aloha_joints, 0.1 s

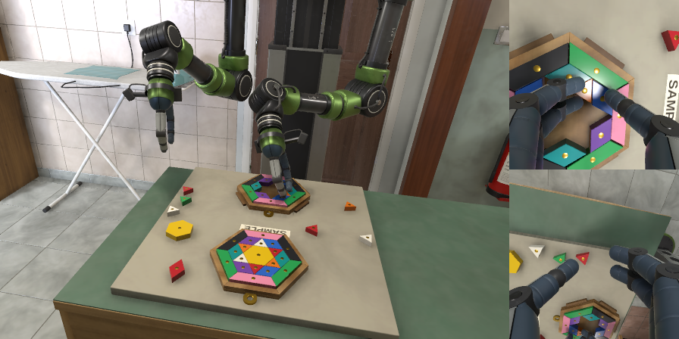R joints 21 -8 130 23 -89 150, 425 -309 978, 0 1 -100, -96 -27 0, 32, tips 0 -25 145, 12 24 147, -12 24 147. L joints -53 -1 102 -50 -80 -136, 419 -12 884, 19 32 -93, 98 -5 18, 21, tips 0 19 145, 12 -18 146, -12 -19 147. Torso joints 684. Base. Camera 1164 6 1307, -89 -11 -45, -15 99 5
[-0.925, -0.014, 1.775, -0.866, -1.390, -2.368, 0.17, 0.000, 0.019, 0.145, 0.012, -0.018, 0.146, -0.012, -0.019, 0.147, 0.374, -0.133, 2.274, 0.403, -1.555, 2.614, 0.26, 0.000, -0.025, 0.145, 0.012, 0.024, 0.147, -0.012, 0.024, 0.147, 0.684, 0.000, 0.000, 0.000]

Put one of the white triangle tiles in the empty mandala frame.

[-0.927, -0.011, 1.799, -0.864, -1.409, -2.387, 0.16, 0.000, 0.019, 0.145, 0.012, -0.018, 0.146, -0.012, -0.019, 0.147, 0.374, -0.133, 2.274, 0.402, -1.555, 2.614, 0.25, 0.000, -0.025, 0.145, 0.012, 0.024, 0.147, -0.012, 0.024, 0.147, 0.684, 0.000, 0.000, 0.000]
